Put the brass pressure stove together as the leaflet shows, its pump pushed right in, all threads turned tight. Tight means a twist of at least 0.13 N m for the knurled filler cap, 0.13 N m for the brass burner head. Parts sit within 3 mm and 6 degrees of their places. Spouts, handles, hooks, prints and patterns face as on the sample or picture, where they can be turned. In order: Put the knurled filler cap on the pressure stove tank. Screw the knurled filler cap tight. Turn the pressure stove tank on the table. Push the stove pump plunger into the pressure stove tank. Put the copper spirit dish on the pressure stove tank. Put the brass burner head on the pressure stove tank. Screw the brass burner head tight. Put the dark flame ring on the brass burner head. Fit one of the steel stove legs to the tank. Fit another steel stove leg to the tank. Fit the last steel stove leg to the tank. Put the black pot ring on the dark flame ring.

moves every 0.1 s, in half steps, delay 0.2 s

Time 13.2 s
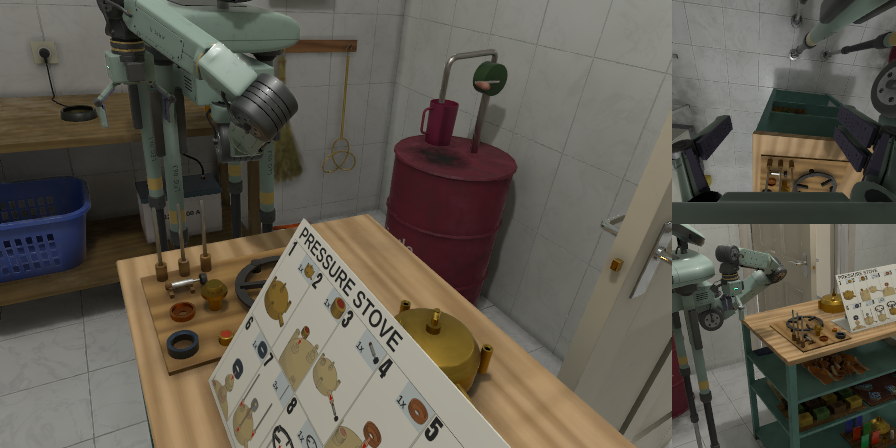C529 R397584501500600500583500556120e471560464

hold
R500494500
R500480500e500482500
R500464500e500464500
R499456502e500456500
R500462500e500460500
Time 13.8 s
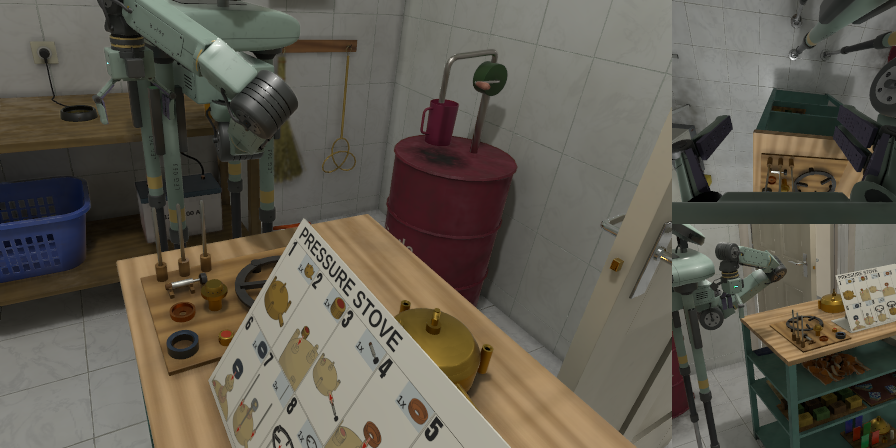C529 R397580501500600500583500556120e471556464

R500472500e501470498
hold
hold
hold
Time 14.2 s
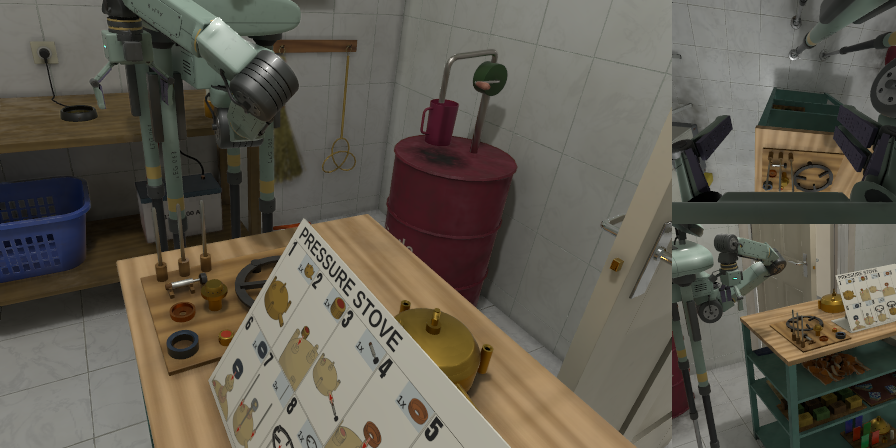C529 R397574501500600500583500556120e471550464

hold
hold
B501499499
B506493497
B514485492
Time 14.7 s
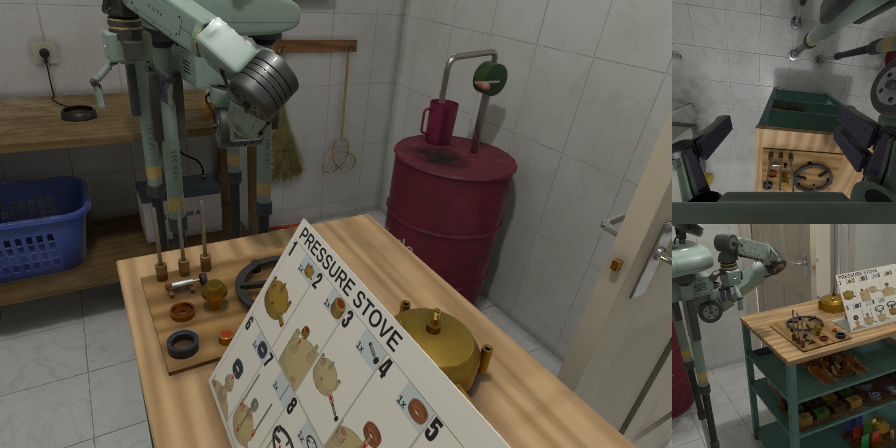C529 R397574501500600500583500556120e470550464

B523476488
B530468484
B534463482
B535462480
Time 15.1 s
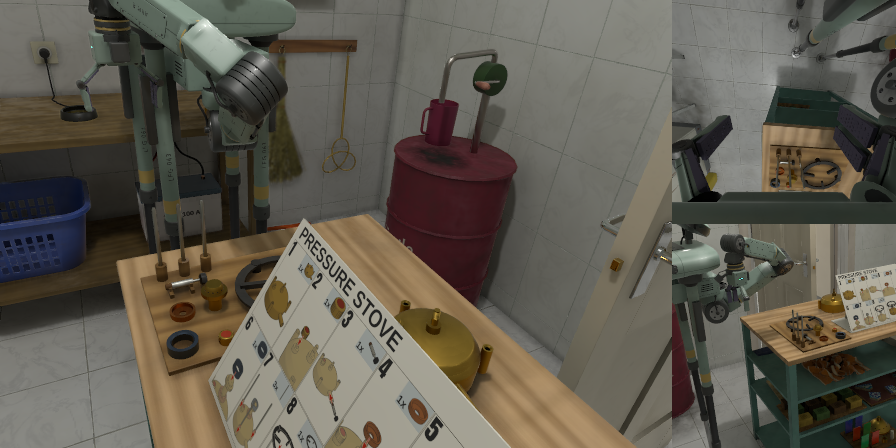C529 R391574489500600500585500553120e464550450

B534463481
B531466483
B527471485
B520479489
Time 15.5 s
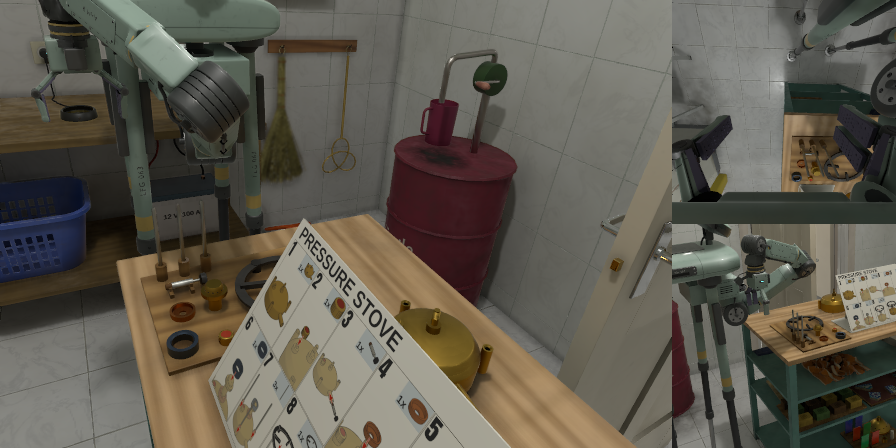C529 R381574470500600500588500548120e451550426

B512488493
hold
hold
hold
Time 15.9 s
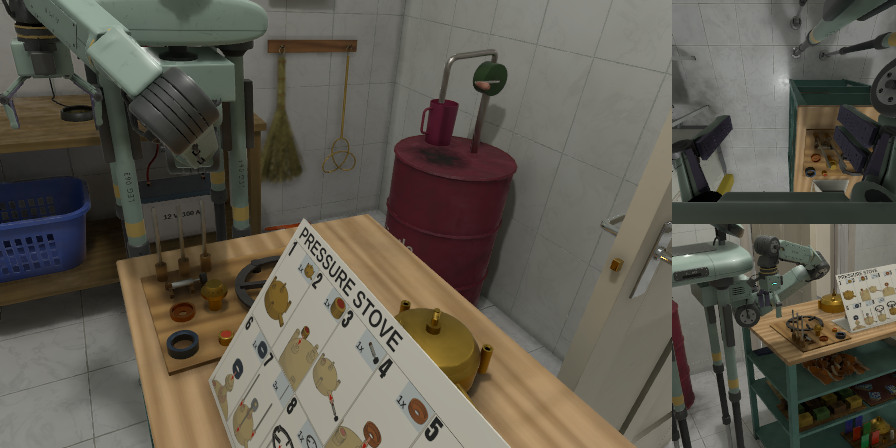C529 R376574462500600500589500546120e445550417

hold
hold
hold
R520496485500490500460
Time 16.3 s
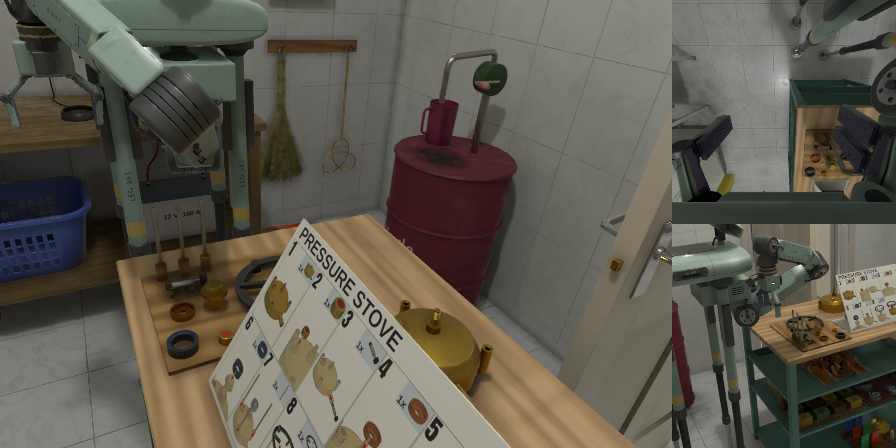C529 R376574463500600500589500546120e446550418

R541492468500480500460
R560486455500470500460
R573484447500466500500
R577484443500464500500e603508545
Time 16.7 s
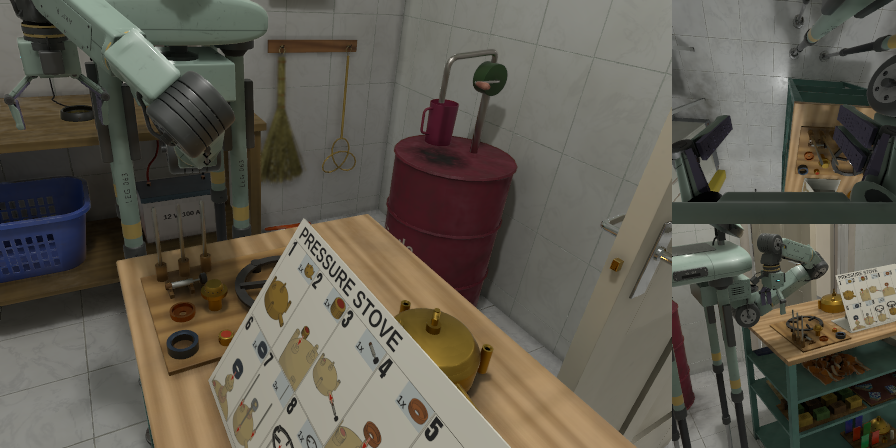C529 R384573457500600500582500558120e455553419

R577486443501462498460e615490570
R578486441499460497460e612482587
R578488441499462497460e599484592
R578492441498462499460e584488591
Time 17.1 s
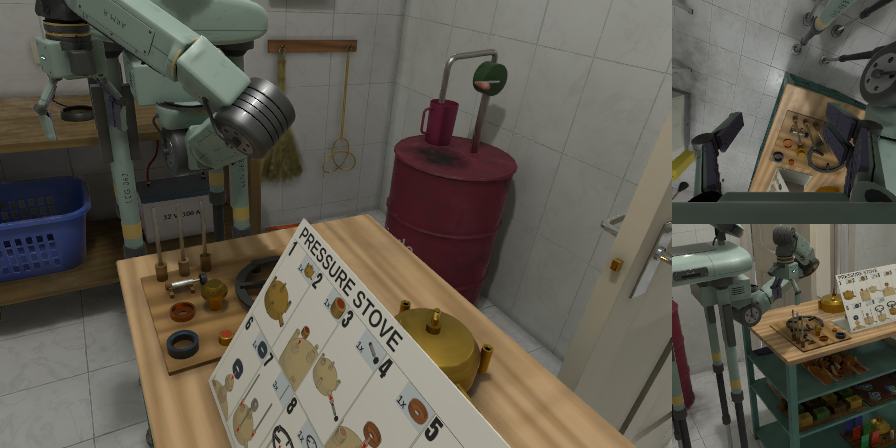C529 R400569445499600501563500578090e478553432

R580496440498462499460e572492588
R578500441498462499466e557496577
R576504440499462497500e545498569
R576510440501462498500e538504557
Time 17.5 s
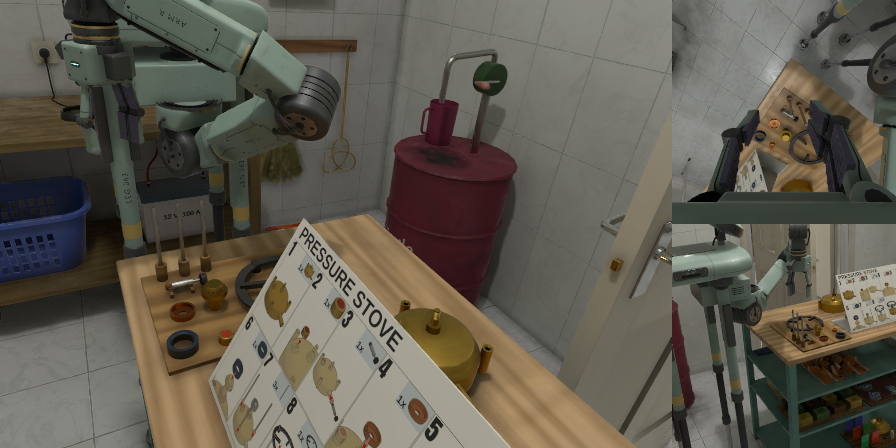C529 R417568432499600500539500592053e494552450

R575514442498464499500e531506552
R575522442498462499500e526494563
R572528443498462499500e521494556
R570534444498462499500e517506534
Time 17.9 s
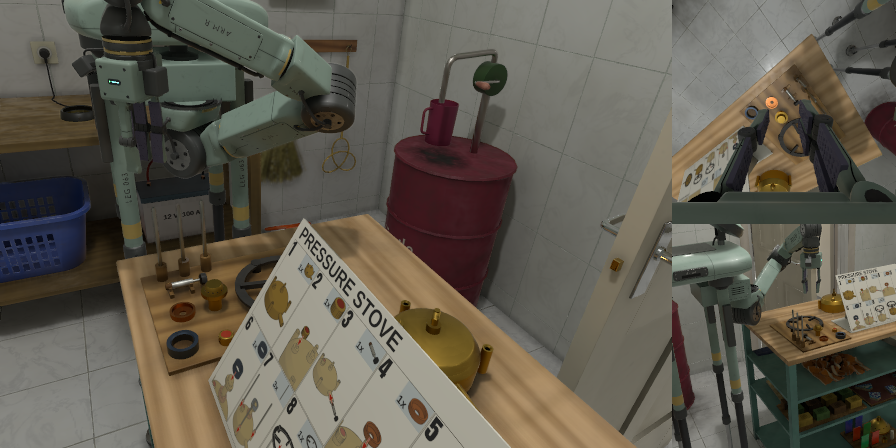C529 R433572419500600501512499599038e501552463

R568542443498464499500
R567550445498462499500
R563554450498462499500
R557560452498462499500
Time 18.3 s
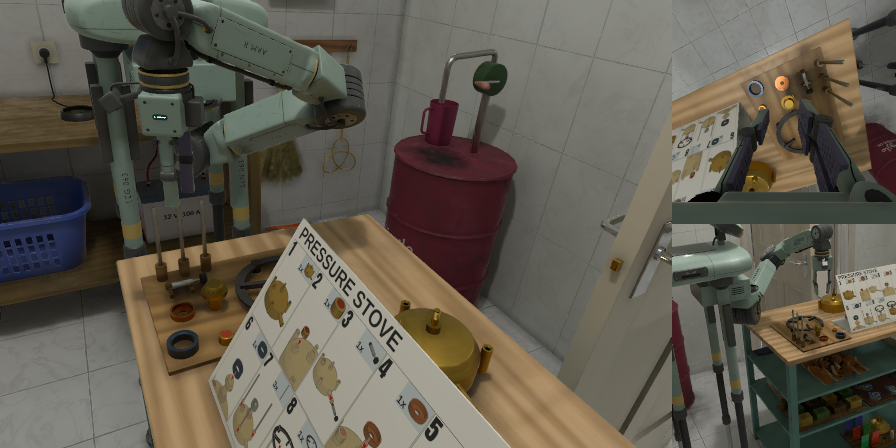C529 R448580408499600501484499599038e505555468

R552570454498462499500
R545576459498462499500
R540580466498462499500
R530584472498464499500
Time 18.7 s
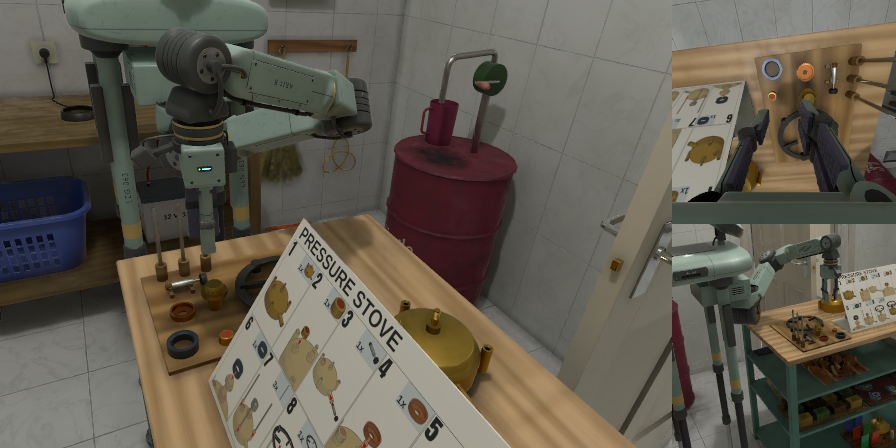C529 R460594399500600500457499590038e508561470

R523586480500466500500
R512578488500470500500
R505564494498474499500
R502544496498486499500
